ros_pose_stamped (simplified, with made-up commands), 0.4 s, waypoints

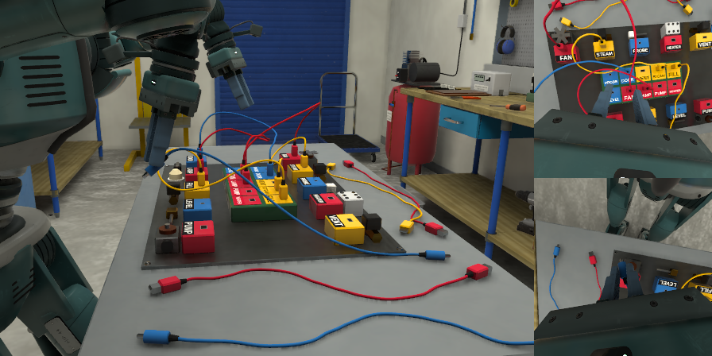R 249 9 167, -22 -13 -97, -61 79 3, 13. L 327 401 201, 41 -4 -91, -8 -100 0, 36. Base. Camera 493 -677 336, -10 96 -27, 99 11 0
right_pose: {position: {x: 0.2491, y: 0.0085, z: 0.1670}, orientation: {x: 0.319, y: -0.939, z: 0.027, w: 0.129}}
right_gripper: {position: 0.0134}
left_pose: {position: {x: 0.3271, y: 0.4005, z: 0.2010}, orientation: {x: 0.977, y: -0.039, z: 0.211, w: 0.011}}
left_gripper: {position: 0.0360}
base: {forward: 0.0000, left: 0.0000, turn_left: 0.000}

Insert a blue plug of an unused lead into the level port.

right_pose: {position: {x: 0.2640, y: 0.0922, z: 0.2001}, orientation: {x: 0.420, y: -0.907, z: -0.033, w: -0.015}}
right_gripper: {position: 0.0000}
left_pose: {position: {x: 0.3273, y: 0.4004, z: 0.2008}, orientation: {x: 0.977, y: -0.039, z: 0.211, w: 0.011}}
base: {forward: 0.0001, left: 0.0000, turn_left: 0.000}
